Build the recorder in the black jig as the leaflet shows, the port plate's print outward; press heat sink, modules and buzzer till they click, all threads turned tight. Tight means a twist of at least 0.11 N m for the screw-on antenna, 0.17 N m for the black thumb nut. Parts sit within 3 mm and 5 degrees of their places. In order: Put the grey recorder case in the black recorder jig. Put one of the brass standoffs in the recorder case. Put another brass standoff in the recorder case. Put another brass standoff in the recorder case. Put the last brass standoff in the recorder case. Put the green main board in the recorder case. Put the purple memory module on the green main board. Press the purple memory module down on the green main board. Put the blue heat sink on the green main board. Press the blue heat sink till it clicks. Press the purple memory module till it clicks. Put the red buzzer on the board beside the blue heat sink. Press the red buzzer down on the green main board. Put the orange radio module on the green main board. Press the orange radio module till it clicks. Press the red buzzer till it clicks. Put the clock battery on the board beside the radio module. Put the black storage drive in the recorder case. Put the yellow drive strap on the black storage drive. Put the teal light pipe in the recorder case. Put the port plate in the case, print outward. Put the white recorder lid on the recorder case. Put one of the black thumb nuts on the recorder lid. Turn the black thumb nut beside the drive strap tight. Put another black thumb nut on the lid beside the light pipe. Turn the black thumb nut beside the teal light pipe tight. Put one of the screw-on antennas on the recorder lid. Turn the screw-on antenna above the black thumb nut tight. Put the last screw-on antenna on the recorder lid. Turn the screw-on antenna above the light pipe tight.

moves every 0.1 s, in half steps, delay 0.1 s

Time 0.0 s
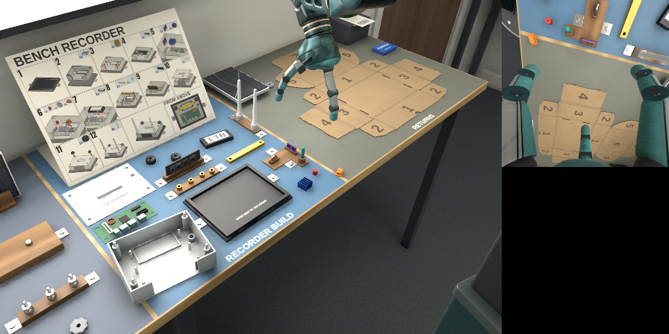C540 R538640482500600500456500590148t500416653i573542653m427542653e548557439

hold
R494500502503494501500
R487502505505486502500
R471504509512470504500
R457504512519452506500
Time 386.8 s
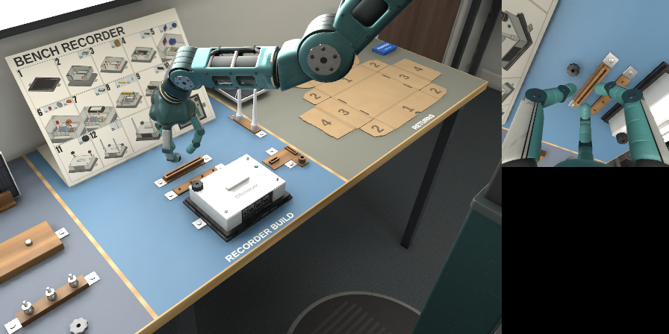C540 R458656452501600499576499435034t500475652i522513652m478512652e532579421

R485506533500484502500
R493502517
R499500506500498500500
hold
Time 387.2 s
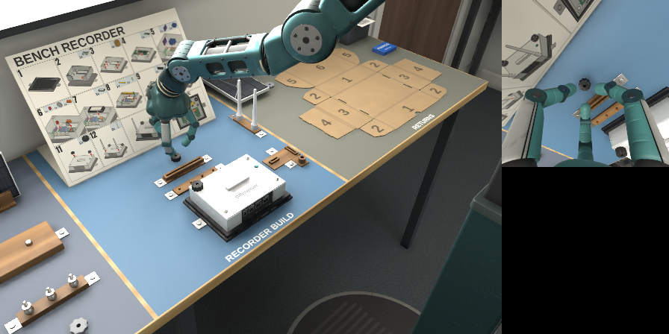C540 R455658458501600499582499443034t500475652i522513652m478512652e526574427

hold
hold
R500508498e502510498
R500518498e502520498
R502522500e502524498
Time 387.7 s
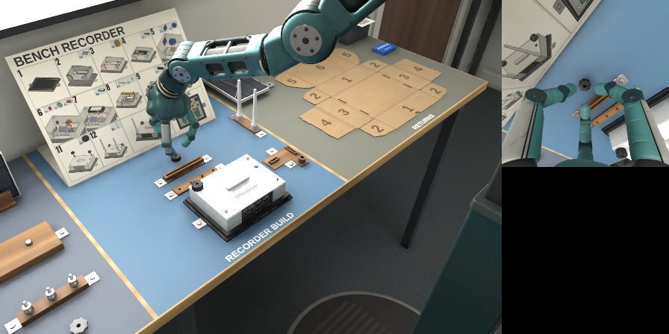C540 R455659458501600499582499443034t500475652i522513652m478512652e526574427

R500512500e502514500
hold
hold
hold
R500504500
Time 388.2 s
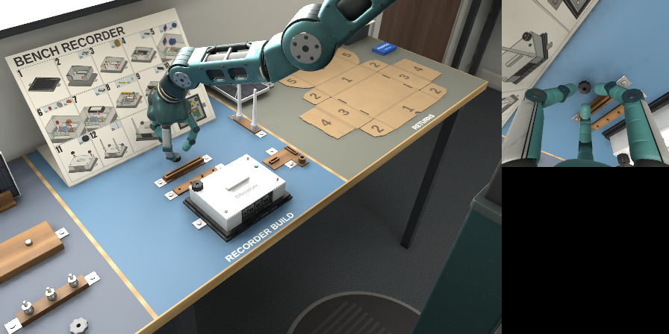C540 R455661458501600499582499443034t500475652i522513652m478512652e526577427

R500508500
R500512502
R500516502502500502500
R500518502
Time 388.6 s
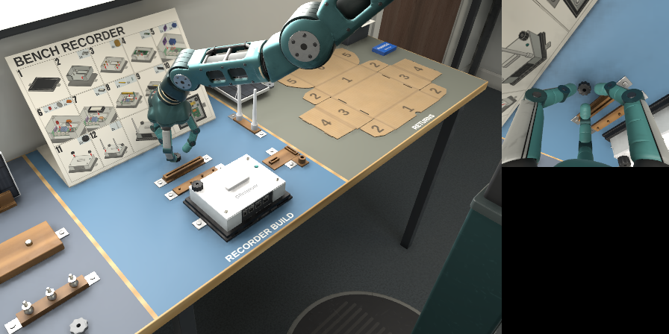C540 R455663458501600499582499443034t500475652i522513652m478512652e525576427

R500516500
R500510500500498500500
R500508500
R500504500
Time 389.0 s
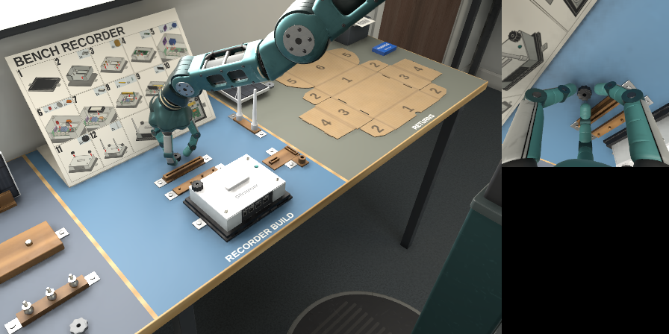C540 R455666458500600500583500444034t500475652i522513652m478512652e523574428

hold
hold
hold
Rt500502500i498499500m502499500
Rt500504500i496498500m504498500
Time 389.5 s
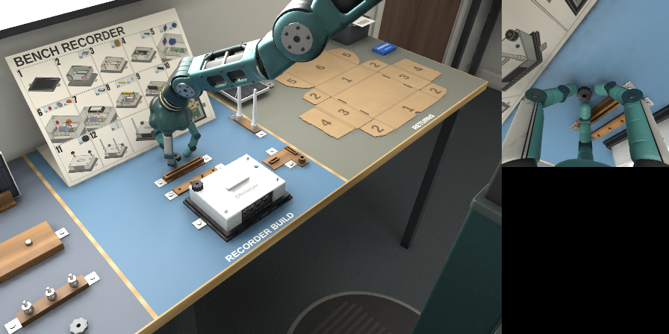C540 R455666458500600500583500444033t500475652i522513652m478512652e522574428

Rt500504500i496497500
Rt500504500i496497500m504498500
Rt500504500i496497500m504498500
Rt500504500i495497500m504498500
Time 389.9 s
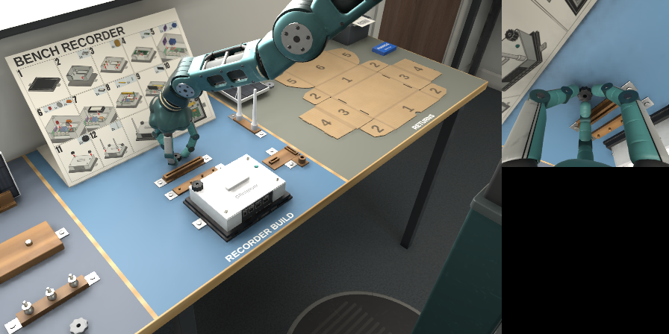C540 R455666458500600500583500444023t500480652i517510653m483510652e522574428

Rt500504500i495497500m504498500
Rt500502499i497498498m503498498
Rt500505497i492495495m508496496
Rt500509495i488493492m512493493
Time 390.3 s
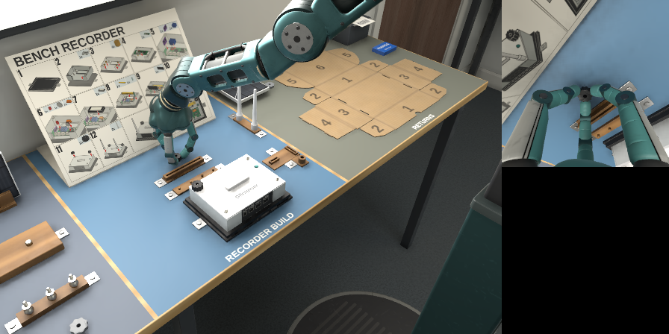C540 R455666458500600500583500444020t500482653i515509653m484509652e522574428

hold
Rt500509496
Ri489494494
Ri489494495
hold
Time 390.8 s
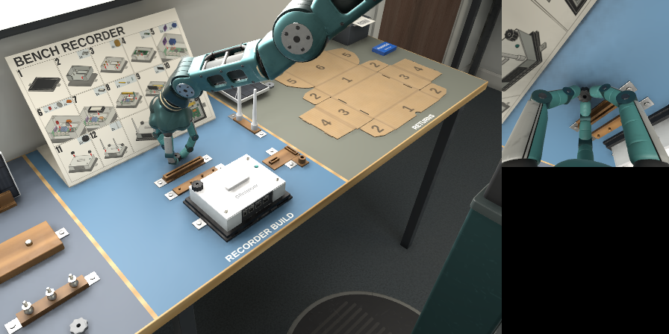C540 R455666458500600500583500444018t500482652i514508652m485509652e522574428

R500498500
R500490500
R500482500
R500468500
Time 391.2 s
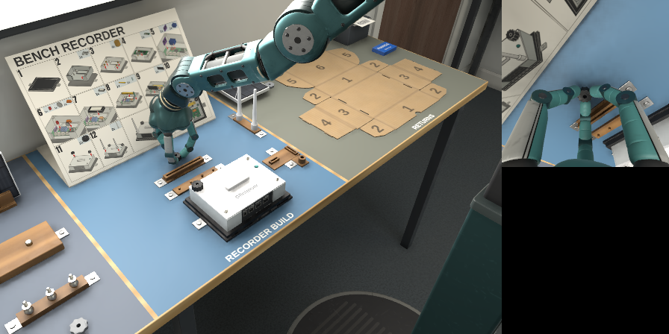C540 R455665458500600500583500444018t500482652i515508652m485508652e523575428

R500460500
R500460500
R500470500
R502484500
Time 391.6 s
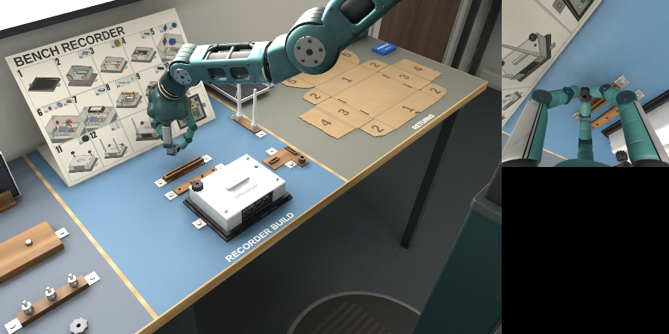C540 R455658458500600500583500444018t500482652i515508652m485508652e528579426

R500494500
hold
hold
Ri490493494m510493495 B496500500
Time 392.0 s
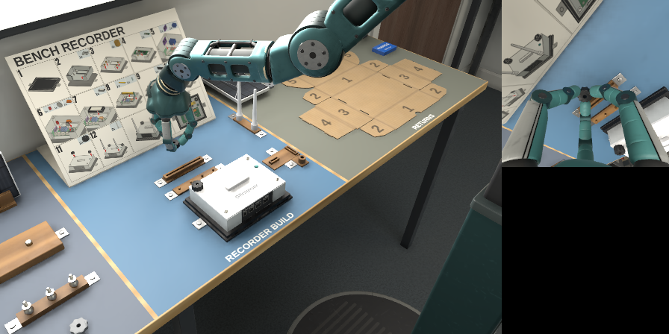C540 R455656458500600500583500444018t500482652i515508652m485508652e529579426

B483500500
Ri490493494m510493495 B467500500
Ri490493495m510493495 B456500500
Ri490493495m510493495 B456500500
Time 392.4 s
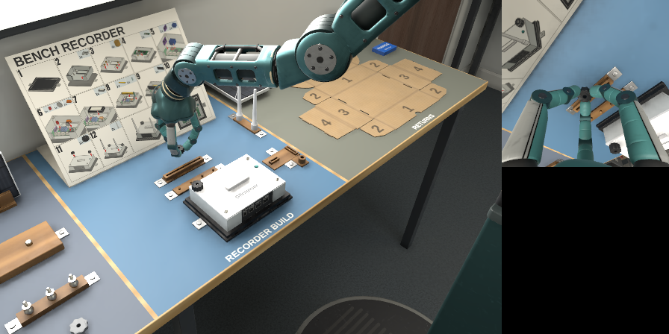C540 R460657453501600500583499444018t500482652i514508652m485509652e533579421

Ri490493495m510493495 B466500499
Ri490493494m510493494 B483500499
Ri490493494m510493494
Ri490492494m510492494
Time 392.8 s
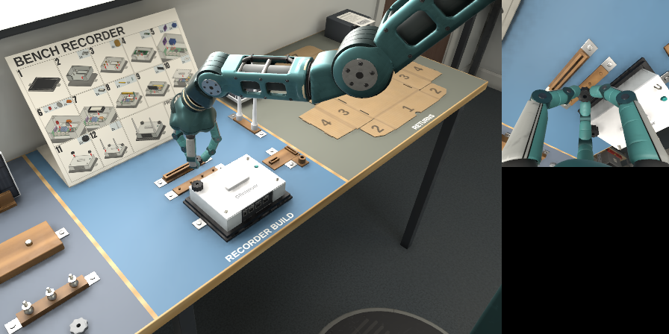C540 R470655442499600501583501444018t500482652i515508652m485508652e542579410

Ri490493495m509493495
Ri490493495m509493495
Ri490492495m509492495
Ri490492495m509492495
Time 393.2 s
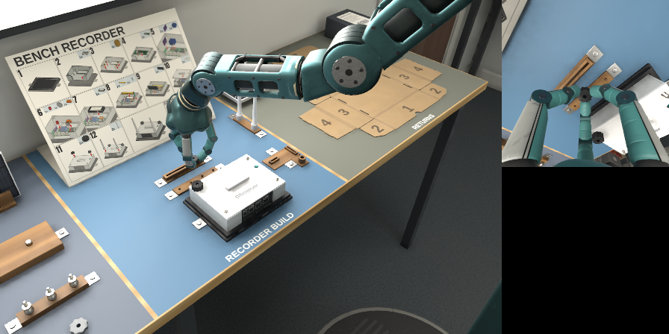C540 R468656444500600500583500444018t500482652i515508652m485508652e542579411

Ri490492495m509492495
Ri490492494m509492495
Ri490492494m509492495
Ri490492494m509492495
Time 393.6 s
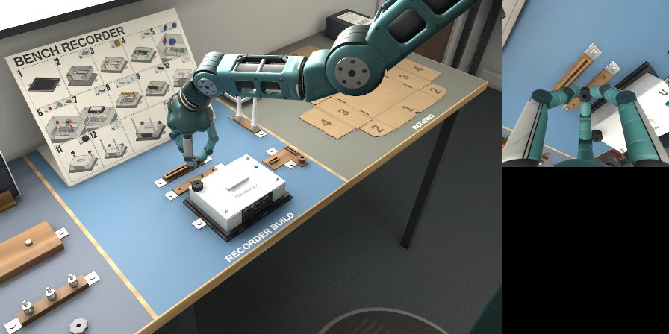C540 R468656444500600500583500444018t500482652i515508652m485508652e542579411

R502494498i490492494m509492494
R502486498i490492494m509492494e500488500
R500478500i490492495m509492495e500478500
R500480502i491492494m509492495e500474500
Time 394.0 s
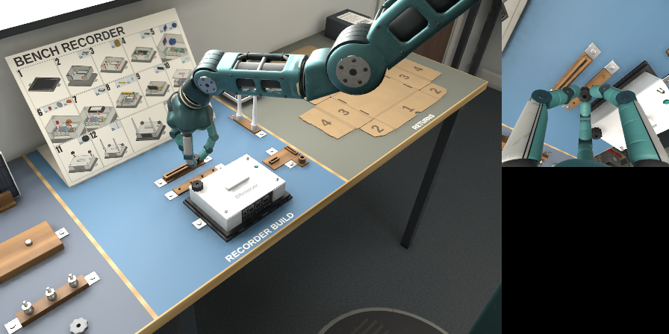C540 R468654444500600500583500444018t500482652i514508652m485508652e542579411

R500490500i491492494m509492495
Ri490492494m509492495
Ri491492495m509492495
Ri491492495m509492495
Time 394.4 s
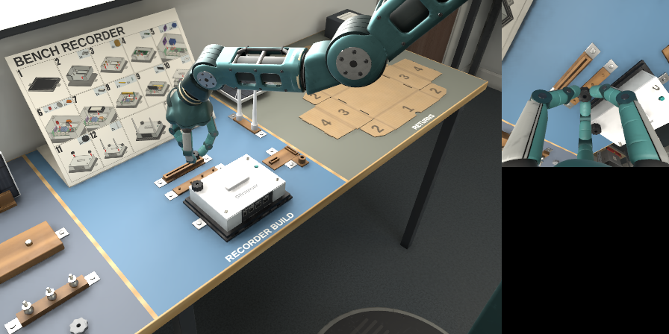C540 R468652444500600500583500444018t500482652i514508652m485508652e542575411

Ri491492495m509492495
R500498502i491492495m509492495
R506494501500504500500i491492495m509492495
R514490501500512500500t500510496i491492495m509491495
R530488499500524500500i491492495m509491495
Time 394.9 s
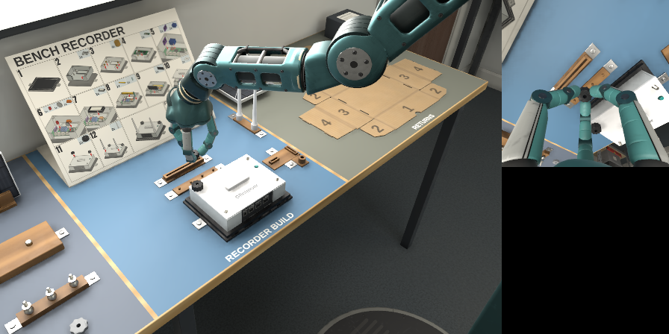C540 R469652444500600500582500443018t500482652i515508652m485508652e543576411

R544488498500538500500i491492495m509491495
R562490499500552500500i491491494m509491494
R572494500500562500500i491491494m509491494
R578500499500568498500i491491494m509491494
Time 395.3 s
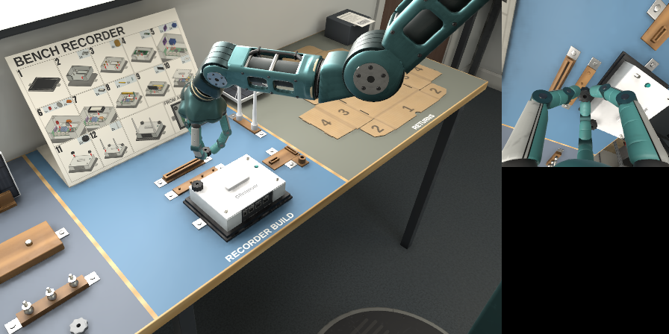C540 R477649444499600500566500425018t500482652i515508652m485509652e550581407

R576502500500566498500t500510495i491492495m508491495
R570502500500560498500i491492495m508491495
R558500501500552498500i491492495m508491495
R542500500500538498500t500509496i491491495m508491495
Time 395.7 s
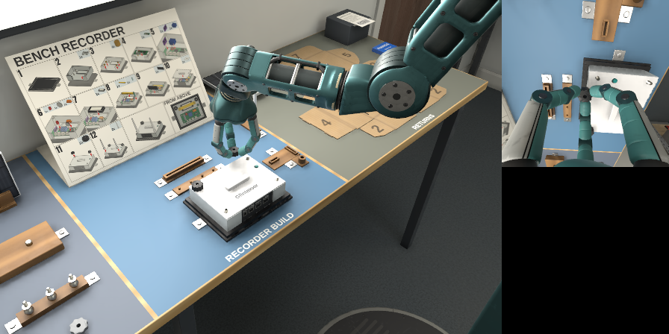C540 R493649443500600500526500403018t500482652i515508652m485508652e559585404

R526500500500524500500i491491495m508491495
Ri491491495m508491495
R502500502500502498500i491491495m508491495
Rt500510495i491491494m508491495
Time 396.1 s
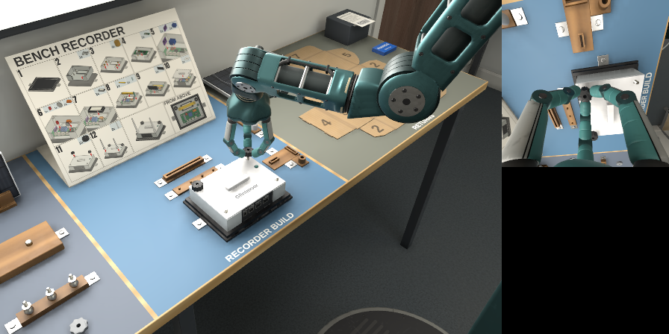C540 R499650443499600500506500400018t500482652i515509652m485508652e562587403

R500500500i491491494m508491495
R500502500502500500500i491491495m508491495
R498506498t500509496i491491495m508491495
R498510498504498498500i491491495m508491495
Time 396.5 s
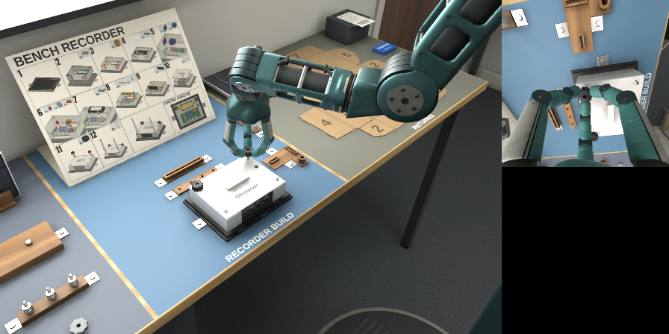C540 R499650444500600500506500400018t500482652i515508652m485508652e562586403

R498510498502494498500i491491495m508491495
R498508500502488498500t500510495i491491494m508491495
R500508500500474500500i491491494m508491495
R500506498500458500500i491491495m508491495
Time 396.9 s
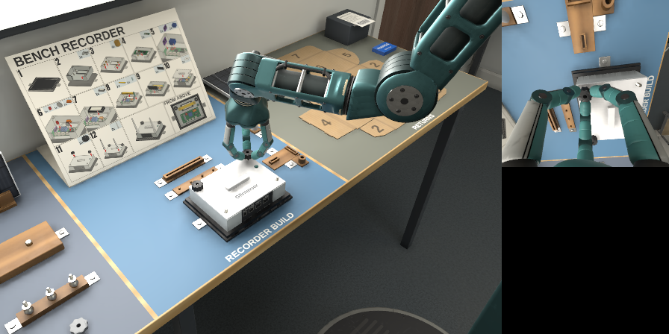C540 R498651444502600502510502401018t500482652i515508652m485508652e561586403

R502506498500444500500t500509496i491491495m508491495
R500506500500436502500i491491495m508491495
R500504500498432502500i491491495m508491495
R498502498500436500500i491491495m507492496
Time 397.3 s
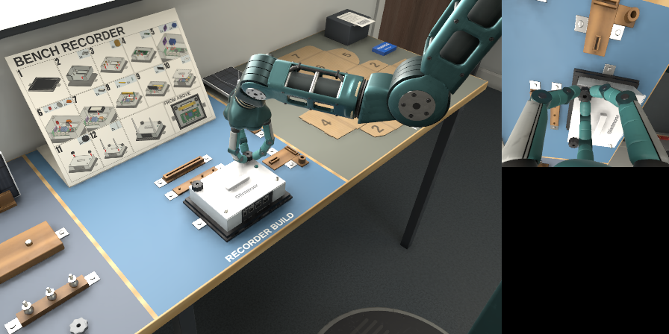C540 R499653443501600502545502411018t500482652i515509652m486508652e567588402

R498504498500460500500i491491494m507492495
R498504498500484502500i491491494m508491495
Rt500510495i491491494m508491495
Ri491491494m508491495
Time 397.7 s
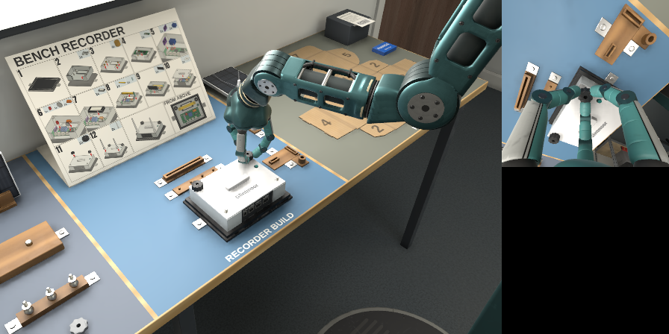C540 R498653444500600503569502427018t500483652i515509652m485509652e570589401

Ri491491494m508491495
R500502496498508498500t500511495i489490493m509490494
R500502496498544498500i488489493m510490494
R500504496498582498500i488489493m511490494
